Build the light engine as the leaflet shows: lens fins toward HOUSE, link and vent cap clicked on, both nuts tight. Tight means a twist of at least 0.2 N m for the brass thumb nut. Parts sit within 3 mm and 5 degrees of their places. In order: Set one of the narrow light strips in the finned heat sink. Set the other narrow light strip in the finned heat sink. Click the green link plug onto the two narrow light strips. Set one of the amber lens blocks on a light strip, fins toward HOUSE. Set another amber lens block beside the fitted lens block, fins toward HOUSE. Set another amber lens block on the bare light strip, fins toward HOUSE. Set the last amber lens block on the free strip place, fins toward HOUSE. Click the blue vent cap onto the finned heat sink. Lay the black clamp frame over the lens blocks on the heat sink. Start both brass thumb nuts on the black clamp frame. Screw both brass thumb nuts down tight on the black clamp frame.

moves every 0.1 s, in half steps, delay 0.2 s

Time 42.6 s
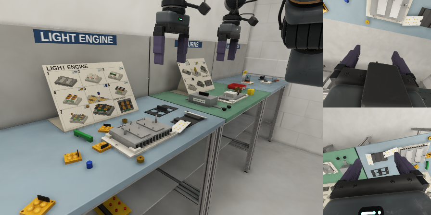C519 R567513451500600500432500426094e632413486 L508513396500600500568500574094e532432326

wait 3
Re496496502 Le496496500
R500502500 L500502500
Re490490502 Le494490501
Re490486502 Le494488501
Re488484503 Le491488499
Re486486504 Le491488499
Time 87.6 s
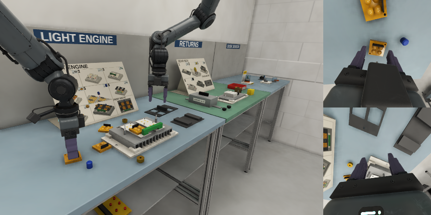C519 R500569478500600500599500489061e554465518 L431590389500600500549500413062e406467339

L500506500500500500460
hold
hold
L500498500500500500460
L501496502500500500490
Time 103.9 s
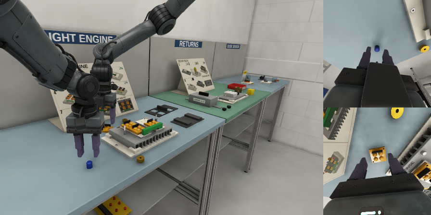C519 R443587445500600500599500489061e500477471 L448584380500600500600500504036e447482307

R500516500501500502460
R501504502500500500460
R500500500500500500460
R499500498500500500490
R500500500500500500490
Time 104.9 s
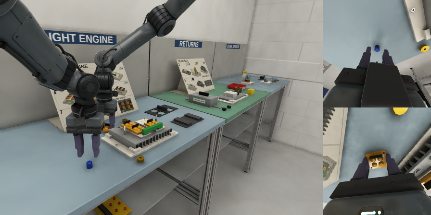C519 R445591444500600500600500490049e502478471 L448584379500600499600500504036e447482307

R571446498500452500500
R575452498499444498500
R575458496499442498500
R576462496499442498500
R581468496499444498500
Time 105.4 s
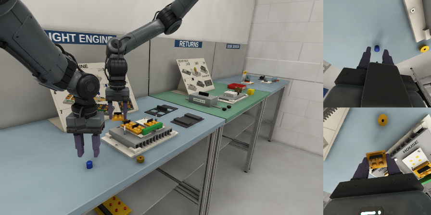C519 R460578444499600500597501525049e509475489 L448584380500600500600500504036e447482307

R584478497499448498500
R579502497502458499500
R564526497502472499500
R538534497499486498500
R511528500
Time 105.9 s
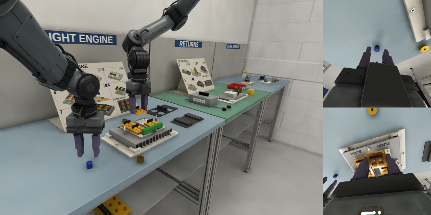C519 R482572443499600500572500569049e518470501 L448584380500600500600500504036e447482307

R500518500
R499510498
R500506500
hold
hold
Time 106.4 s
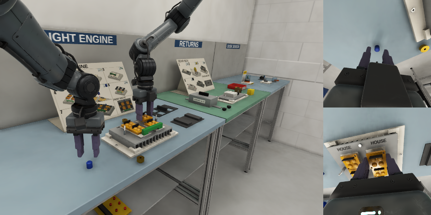C519 R487578443500600500568500573049e520473501 L448584379500600499600500504036e447482307

hold
hold
R500502500500498500500 L500520500
L502540499
R500504500 L502542499
R500506500 L500532500503498501500
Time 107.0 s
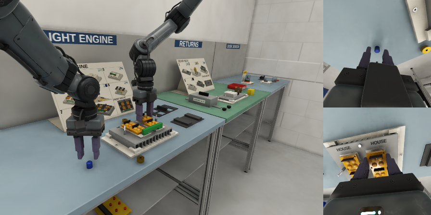C519 R486579443500600500567500574049e520473500 L448587379500600499600500504036e447482307

R500508500 L500516500
R499508498 L502504499500500500500
R500508500
R500506500
R500504500
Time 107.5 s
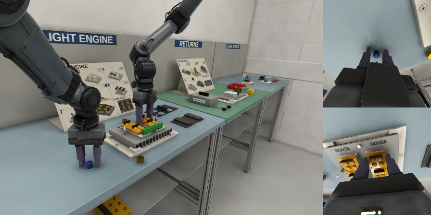C519 R486581443500600500567500574049e520473500 L449593379500600500600500505036e448484309

hold
hold
R500502500500500500510 L500500500500500500464
R500502500500500500508
hold
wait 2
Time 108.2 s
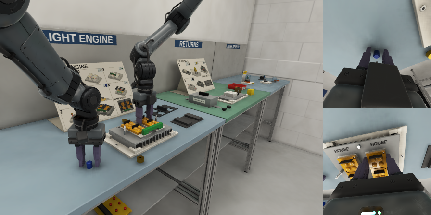C519 R486581443500600500567500574049e520474500 L449593379500600500600500505034e448484309

hold
R500486500 L501488502
R501464502 L503468507
R506452524500500500473 L509450527500494500500
R515450561 L520440557500484500500
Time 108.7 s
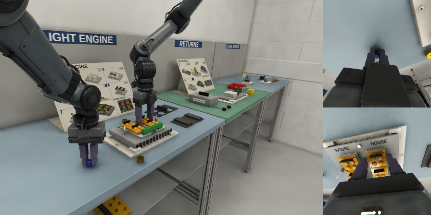C519 R487579443500600500567500574057e520473500 L449591380500600500600500505017e448484309

R527462595500498500500e544448568 L530442585500474500500
R532480610500496500500 L534452594500466500500
R533494612500496500500 L534460596498462501500
R533504612500496500500 L534466596497460499500
R531510613500496500500 L534474601500460500500
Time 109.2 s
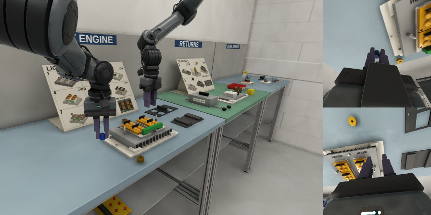C519 R492570464500600500566500575030e530462514 L455576399500600501596500527017e459492316

R531514613500494500500 L534478601500458500500
R531520613 L534484601500460500500
R531524613500496500500e541476515 L538492604500462500500
R528528607e528482510 L533506597501468502500
R525534600501496502500 L530526590503476501500
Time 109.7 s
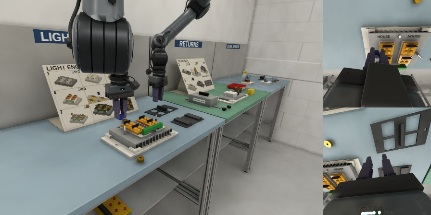C519 R501574496500600500563500578030e547453524 L465570427501600500579500562017e475502340

R523538575 L522540562502484499500
R515536541 L512538528
R503526516 L502528504
L498516496
R501502502 L500508500
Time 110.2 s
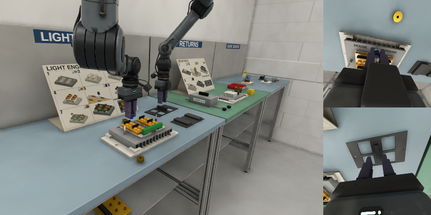C519 R507583517500600500561500579030e552452525 L471578444500600500567500574017e468503358

hold
hold
hold
L500502500
hold
hold
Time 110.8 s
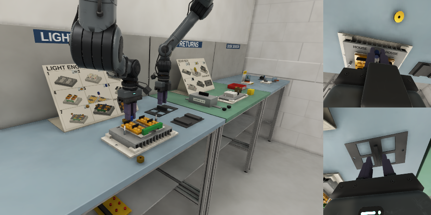C519 R507584517500600500561500579030e551453524 L471579444500600500567500574017e467503358

hold
R500520500
R502540499 L500502500
R503542497 L499506498
R502532499 L498508501
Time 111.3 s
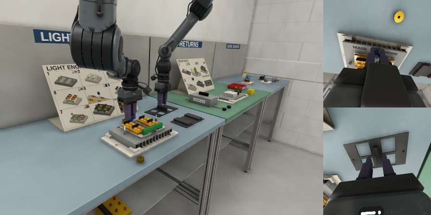C519 R507587517500600500561500579030e551455524 L471580444500600500567500574017e467503358

R500516500 L498508501
R500504500 L500510500
L500512500
L498512501
L500514500
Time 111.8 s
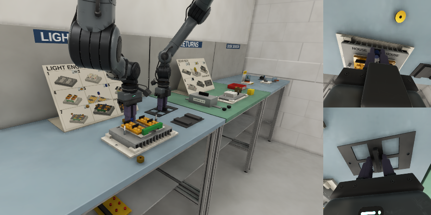C519 R507592516500600500561500579030e548459521 L471582444500600500567500574017e466502358

L500516500
L500516500
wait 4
R502498504
hold
hold
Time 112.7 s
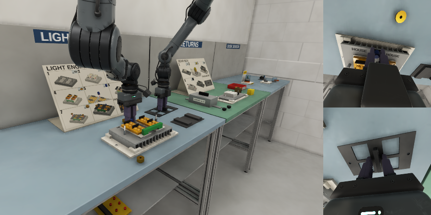C519 R507593516499600500561500579030e548459521 L471583444500600500568500574017e466502359

hold
L500510500
L500504500
L500500500
L500496500
hold
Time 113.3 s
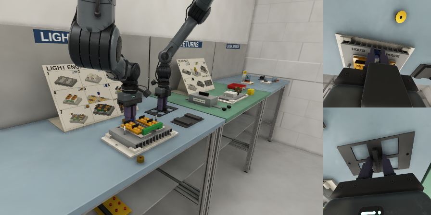C519 R507592517500600500561500579030e548459521 L471583444500600500567500574017e466503359

hold
L500500500
hold
hold
hold
R500500500500500500470 L500500500500500500511
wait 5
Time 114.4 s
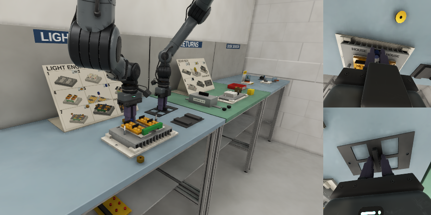C519 R507592517500600500561500579017e548459521 L471583444500600500567500574024e465502359

R498494496 L500492500
R496478484 L499468498
R490462465 L496448484
R481454436499502498500 L485442454500504500500
R477452410 L473450420498508501500
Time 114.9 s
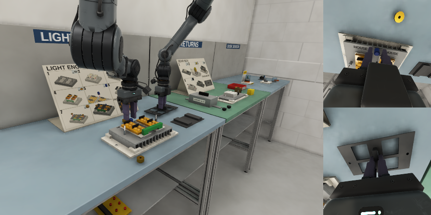C519 R506588513499600500561500579012e550457522 L470576443500600501567499574028e469503356

R471456397500502500500 L465468398498512501500
R471458395500504500500 L463482392500514500500
R472462393500504500500 L461492388498516501500
R472464393500504500500e452516484 L461498388498518501500
R472466393499504498500e443518479 L462502390500516500500
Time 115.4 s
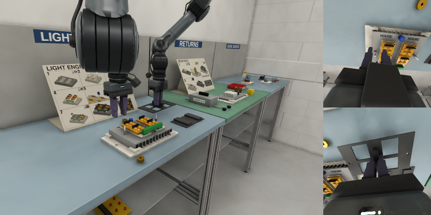C519 R500576488500600500563500578012e547456522 L462567419500600501574499567028e477501337

R471468395499504498500e439524469 L463504392500514500500
R472472393500504500500e436528462 L464506396498514501500
R471476391 L470506409498510501500e495468441
R470480389500502500500 L476506434e489474455
R469488391500504500500 L483504460500502500500e495484472
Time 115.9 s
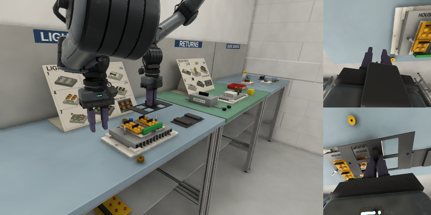C519 R492568458500600500566500575012e531462515 L452568389500600500583500555028e484492316

R473504401 L496502484
R479516420
R488522457
R496522486
R499514498498500501500
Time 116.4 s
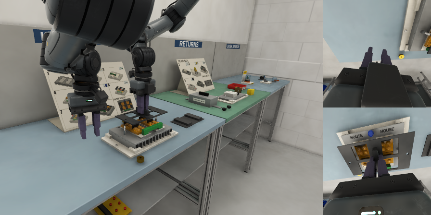C519 R485568432500600501567500574012e514472497 L450569382500600500584500554028e483488309

R500506500
R500502500
R500502500
hold
hold
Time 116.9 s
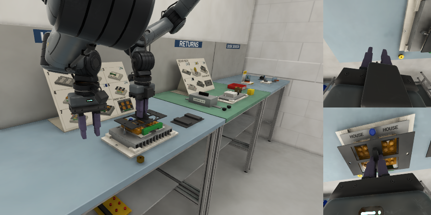C519 R484571431500600500567500574012e514474495 L450569382500600500584500554028e483488309

hold
hold
hold
R499500498
hold
L499500498
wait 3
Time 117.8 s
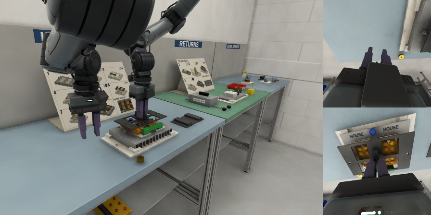C519 R484571431500600500567500574012e514474494 L450569382500600500584500554028e483488309

hold
R500502500
R500506500
R500508500
R500510500
R500512500
R500514500
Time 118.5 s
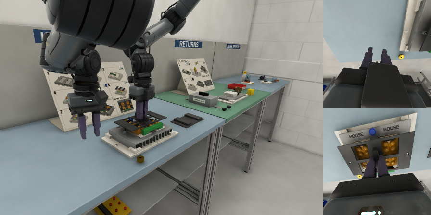C519 R484573431500600500567500574012e514474494 L450569382500600500584500554028e483488309

R501516502
R501514502
R500508500
hold
hold
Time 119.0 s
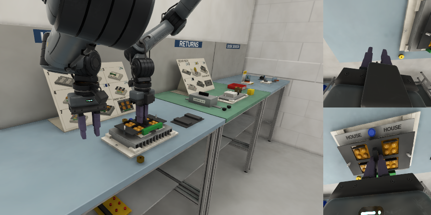C519 R484577431500600500567500574012e515476493 L450569382500600500584500554028e483488309

R500502500500500500510
R500502500500500500509
hold
L500500500
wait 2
R500488500 L510502502
R500468500 L527508506
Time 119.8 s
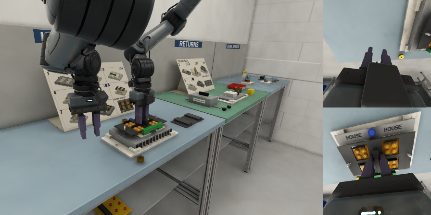C519 R484577431500600500567500574021e515476493 L450569382500600500584500554028e483488309

R487458516500498500522 L550516509500500500514
R469456546500494500500 L575522512
R455472569500490500500 L591526514
R448502581500484500500 L598530515
R445526584499478498500 L596532511
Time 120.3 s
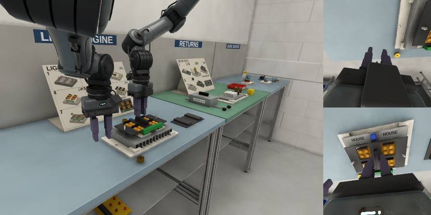C519 R481569436499600500566501575021e514472497 L460572384500600500584500554028e473485303

R445536586500478500500 L590530512
R448540581500480500500 L571528509
R452542577502484499500 L545526505
R460540558500488500500 L520518500
R476534534 L506508499
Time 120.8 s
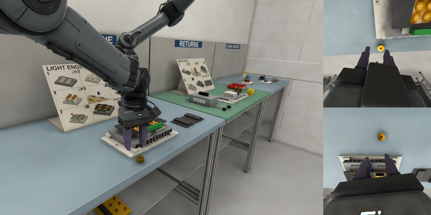C519 R466576459500600500551500586043e512465502 L485581387500600500584500554042e458487310

R491522515 L504502500
R497510503501500502500
R498502501
hold
hold
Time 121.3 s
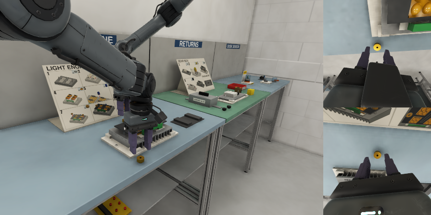C519 R460583468500600500546500589043e510466498 L487583387500600500584500554042e458488312

R500520500 L500520500
R502540499 L500540500
R504542498 L502540499
R502532499500500500460 L502530499500500500460
R501516502500500500460 L500518500500500500460
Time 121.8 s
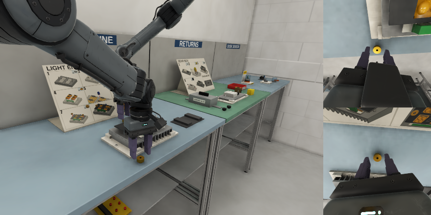C519 R461589468500600500546500589043e509469496 L487589387500600500584500554042e459490313

R500506500500500500460 L498506501500500500460
R500500500
R499500498500500500469 L500498500500500500472
R500500500
R502498499500498500500
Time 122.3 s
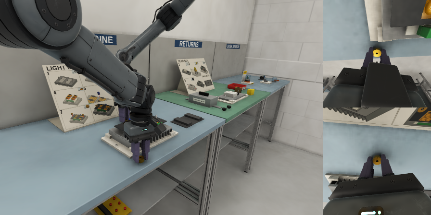C519 R461592468500600500546500589025e509471493 L487592388500600500584500554023e460491315

R511490495500488500500e499486513
R519478490500474500500 L500500500
R530470485500454500500
R537464480500436500500
R539462479500426500500
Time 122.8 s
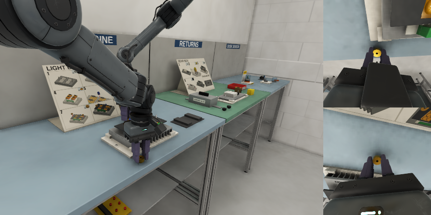C519 R464589466500600500532500595025e509468496 L487592387500600500584500554023e460491315

R537464480500422500500
R537468480500420500500e498472520
R535468481499418498500e508484518 L500496500
R534470483499418498500e507484517 L498480505500496500500
R532470482500416500500e509488516 L492462512500488500500
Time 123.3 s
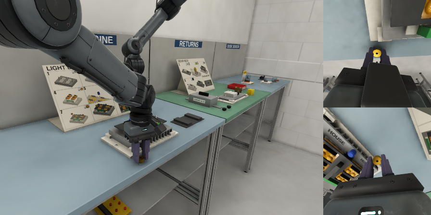C519 R474579460500600500460500592025e508459504 L487592387500600500584500554023e460491315

R535472481500416500500e511490515 L483450522500466500500
R535472481500418500500e507490512 L480444535500444500500
R537472480500418500500e512494512 L477446543500434500500
R539472479500418500500e507492510 L473452544498428501500
R541474478500420500500 L472456542498424501500
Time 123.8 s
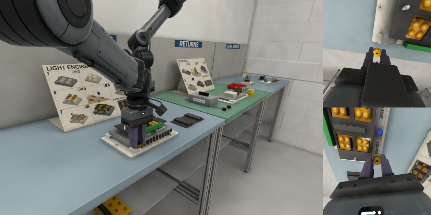C519 R484571455500600500406500534025e511455508 L484579394500600500563499578023e465490312

R544478477502422499500 L471458545501424502500
R547492473500430500500 L470462547501424502500
R545510474500442500500 L469466550500426500500
R529522486499466498500 L469482555500436500500
R510526493 L466500554498448501500
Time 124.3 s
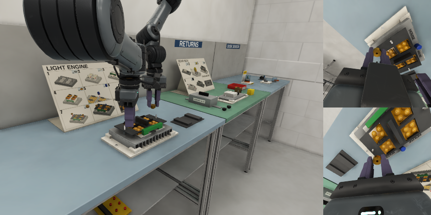C519 R496566449500600500407500463025e508451509 L475568406500600500494500600023e474494317

R502518499 L476516536501470502500
R500508500 L492524512
R501504497 L501520497500500500500
R500504500 L500510500
hold
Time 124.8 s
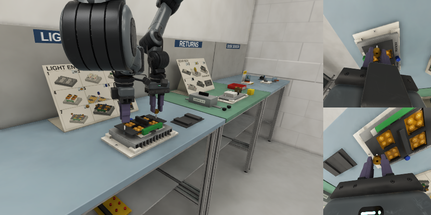C519 R499571447500600499411500454025e508454507 L470570415500600500463500593023e477498328

L500502500
hold
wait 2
R501500497
R501502497501498502500 L497502499
R501504497 L497506499
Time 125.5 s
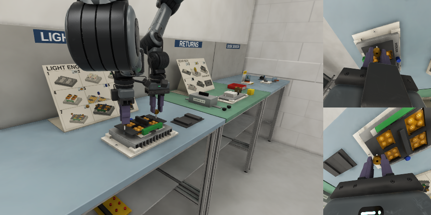C519 R499571447500600499411500454025e508454506 L470571415500600500463500593023e479499329

R500506500 L500508500
R500508500 L500508500
R500510500 L500508500
R500514500 L500512500
R500514500 L500514500
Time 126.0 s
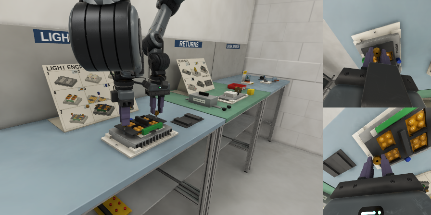C519 R499573447500600500412500453025e508455506 L470573415500600500463500593023e480499329

R500510500 L500510500
hold
hold
R499502498500550500500 L500502500500550500500
R497500497500600500500e556540515 L500502500500598500500
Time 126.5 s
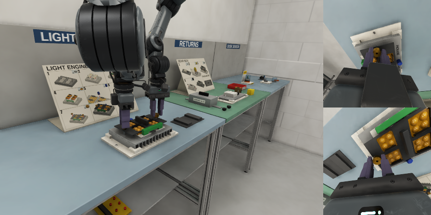C519 R499575447500600500412500453025e508456505 L470575415500600500463500593023e481499330

R497500499500614500500e581556516 L501502502501612502500
R496502500498616501500 L501502502501616502500
R496500502497618497500 L500502500502620506500
R496500502500616500500 L500502500500616500500
R497500503500616500500 L499502498500616500500
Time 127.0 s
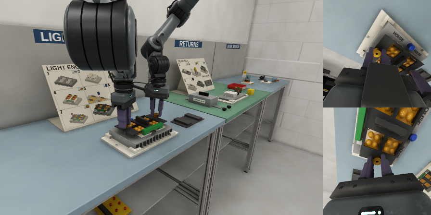C519 R499575447500600500405500531024e522467508 L470575416500600500541500591023e477498328

R497500503498614501500 L499502498500614500500
R499500503500614500500 L499500498500614500500e463502511
R499500503500614500500 L499500498500614500500
R499500503500614500500 L499500498501614502500
R501500502500614500500 L499500498501614502500
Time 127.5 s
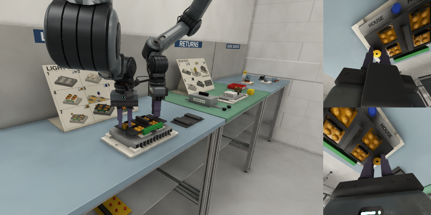C519 R499575447500600500487500599023e536476506 L470575416500600500600500503023e470499330

R501500502500614500500 L497500499499614503500
R501500502500612500500 L497500499501614502500
R500500500500614500500 L497500499501614502500
R502500499500614500500 L497500499501614502500
R500500500501614502500 L496500500501614502500
